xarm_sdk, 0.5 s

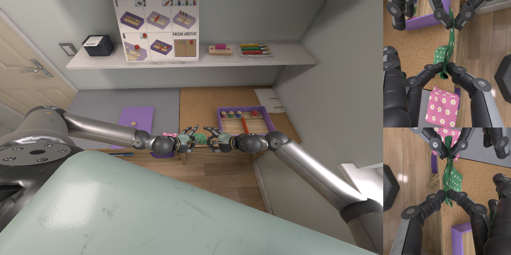R 434 30 180, 15 68 -72, 82 32 47, 0, tips 0 -10 146, 23 77 145, 0 6 148, -23 78 145. L 409 110 179, 57 -38 -73, -82 -32 -47, 0, tips 0 7 145, 23 -84 143, 0 -9 148, -23 -78 145. Base. Head 19 57. Camera 120 23 799, 51 17 -84, 32 -95 0
right.set_servo_cartesian([434.2, 30.0, 180.1, 146.7, -30.3, 129.8])
right.set_gripper_position(0)
right.move_thumb(0.0, -9.9, 146.2)
right.move_index(23.0, 77.1, 145.2)
right.move_middle(0.0, 6.3, 148.0)
right.move_ring(-23.0, 78.2, 145.0)
left.set_servo_cartesian([409.2, 110.2, 178.8, -147.1, -29.8, -86.6])
left.set_gripper_position(0)
left.move_thumb(0.0, 6.7, 145.4)
left.move_index(23.0, -84.0, 143.1)
left.move_middle(0.0, -9.5, 147.8)
left.move_ring(-23.0, -78.0, 145.1)
base.move(0.0, 0.0, 0.0)
head.move(18.9, 57.3)

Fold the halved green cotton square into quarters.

right.set_servo_cartesian([441.5, 32.6, 143.9, 147.7, -30.6, 129.3])
right.move_thumb(0.0, 4.7, 139.4)
right.move_index(23.0, 77.2, 145.1)
right.move_middle(0.0, -14.5, 137.3)
right.move_ring(-23.0, 78.3, 145.1)
left.set_servo_cartesian([416.0, 112.6, 142.7, -147.7, -29.9, -86.3])
left.move_thumb(0.0, -5.6, 139.6)
left.move_index(23.0, -88.7, 139.9)
left.move_middle(0.0, 11.7, 138.0)
left.move_ring(-23.0, -78.2, 144.6)
base.move(0.0, -0.1, 0.0)
